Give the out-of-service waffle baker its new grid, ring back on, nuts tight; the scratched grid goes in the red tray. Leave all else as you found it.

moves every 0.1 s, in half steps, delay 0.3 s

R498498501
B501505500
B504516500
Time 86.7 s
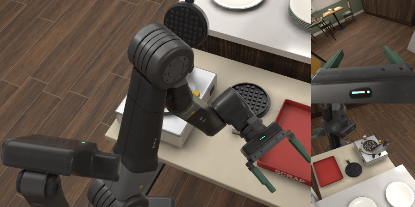C552 R565761386558534426419519445110e491664404

R494498500 B508530500
B512543500
B514550500
B514552500
B513547500
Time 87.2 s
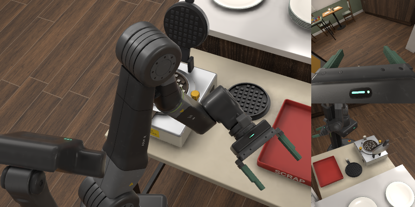C552 R553761390558534426419519445110e478664408

B510538500
B506525501
B503510501
hold
hold
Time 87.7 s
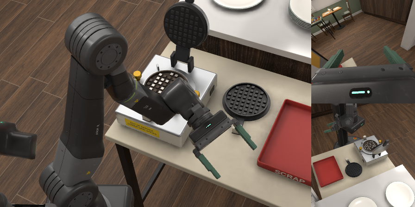C552 R531761398558534426419519445110e459664415

hold
hold
R495504512514506491460
R493510525527512481460
R489514539543520471460
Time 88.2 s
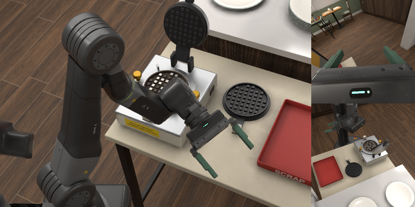C552 R530761398558534426419519445110e456664416

R487518550556530465500
R487520557561536461460
R485522559559538462463
R485522557560540464500
R487520557559544466500
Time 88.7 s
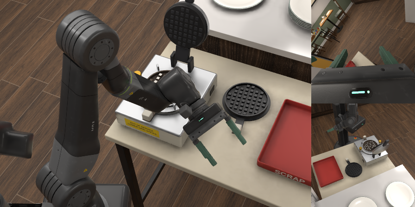C552 R528765410554549431421559481069e453664419

R487520557557548467500
R485522557555550470500
R485520559554554472500
R485520559552556473500
R485520557551558475500
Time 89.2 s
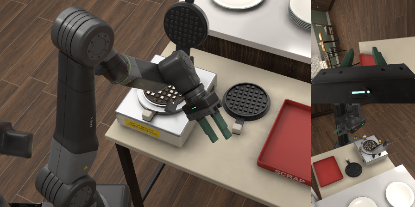C552 R524772426545568442452573548050e450664422

R485520557550560478500
R485520559548562478500
R485520557546566481500
R485518557544568486500
R485518559542568487500
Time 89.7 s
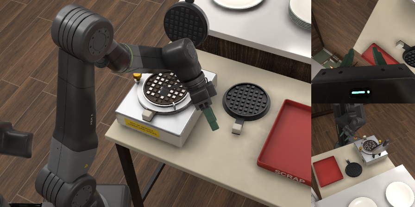C552 R520777443534583457508543590050e450665426

R485518559539570490500
R485518557537572492500
R485516557536572495500
R483516558535572497500
R484516560532574500500
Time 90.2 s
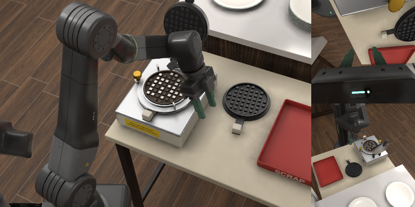C552 R517783460520594473570505572050e452668430

R485516559528576503500
R485516557525576507500
R484516554524572509500
R486512542517556507500
R493506530512538505500
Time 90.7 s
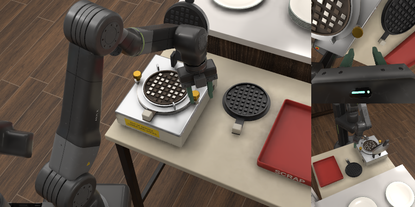C552 R513788476506599491600494507050e455671435

R496502514508520504500
hold
R497498499
hold
hold
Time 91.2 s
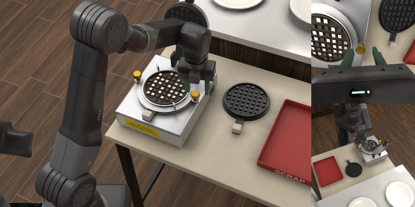C552 R511790484500600500597500474050e456673437

hold
R497496497
R496496495
hold
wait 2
R491506499500512500500
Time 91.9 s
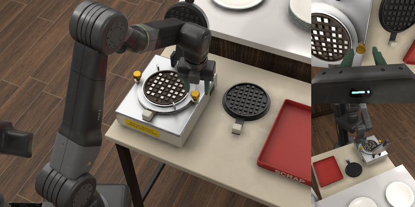C552 R511790483500600500597500475050e456672437

R485516499500522500500
R489524499499520498500
R496526499499514498500
R497518499
hold
hold
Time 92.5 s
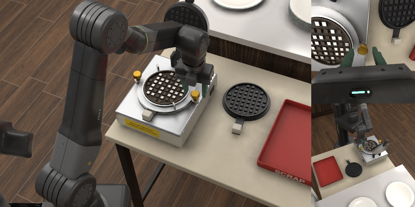C552 R509794483501600500593499462050e457674439

R497496497500500500460
R497498499500500500460
R499498498502500499460
R499498498502500499462
hold
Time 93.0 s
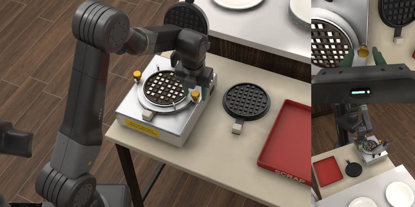C552 R509796483500600499592499461038e457674440

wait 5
R497498499500454500500
R497498499500408500500
R499498498500394500500
R499498498498392501500
R499498498498392501500
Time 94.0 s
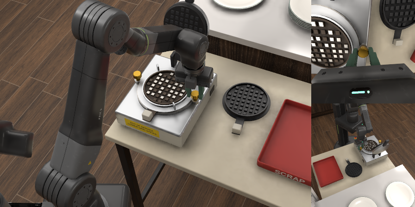C552 R509796484501600500597499474029e457674439

R499498498500392500500
R499498498500392500500
R499498498500390500500
R499498498500390500500
R499498498500392500500
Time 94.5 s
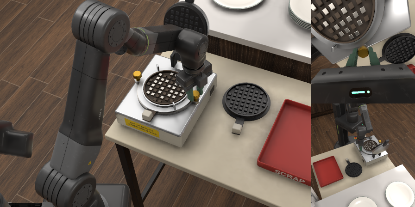C552 R509796484500600500564500577029e457674439

R499498498500392500500
R499498498499392498500
R499498498499392498500
R499498498499392498500
R499498498499392498500
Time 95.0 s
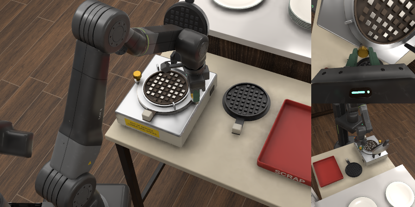C552 R509796484500600500465500594029e457674439

R499498498499392498500
R499498498499392498500
R499498498499392498500
R499498498499392498500
R499498498499392498500
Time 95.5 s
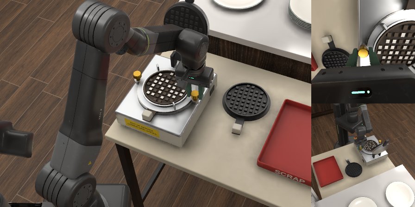C552 R509796483500600500404500528029e457674439

R499498498499392498500
R499498498499392498500
R499498498499392498500
R499498498499390498500
R499498498502390499500
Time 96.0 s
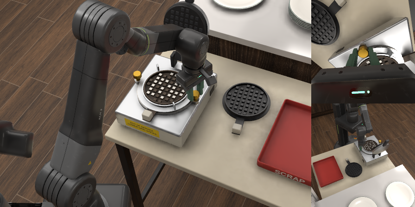C552 R509796483500600500427500432029e457674439

R499498498500392500513
R499498498500392500500
R499498498502400499500
R499498498502438499500
hold
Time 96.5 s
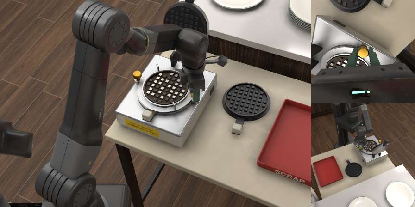C552 R509796483500600499533500406029e457674440

R497498499500498500500
hold
hold
hold
R497498499500546500500
R497498499500592500500
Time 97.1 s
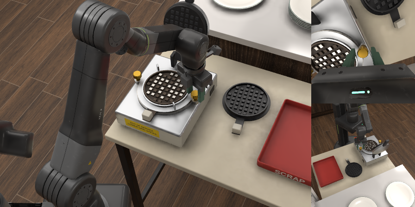C552 R509795483500600500565500424042e457674439

R497498499500606500500
R497498499500608500500
R497498499500608500500
R497498497500608500500
R499498496500608500500
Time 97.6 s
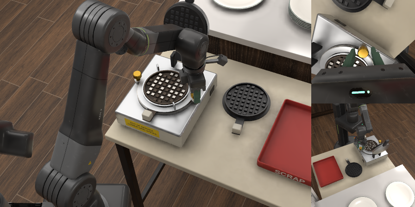C552 R509795484500600500506500400042e457674439

R499498498499608498500
R497498499499608498500
R497498499500608500500
R497498499502608499500
R497498499502608499500
